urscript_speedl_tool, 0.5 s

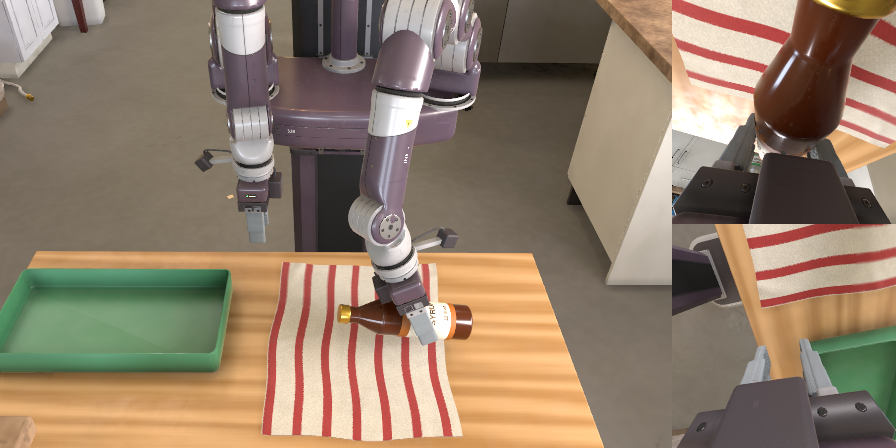R -132 727 884, 0 100 1, -2 1 -100, 39. L 150 769 699, 38 92 -4, -11 8 99, 60. Base. Camera 1705, 1 63 78, 100 -1 0

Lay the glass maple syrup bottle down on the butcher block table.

speedl(in_tool([-0.002, 0.000, 0.000, 0.00, 0.00, 0.00]), a=5) # right
rq_move(150) # right
speedl(in_tool([0.141, 0.093, 0.001, 0.00, -0.27, 0.26]), a=5) # left
rq_move(118) # left
set_base([0.000, 0.000, 0.000])
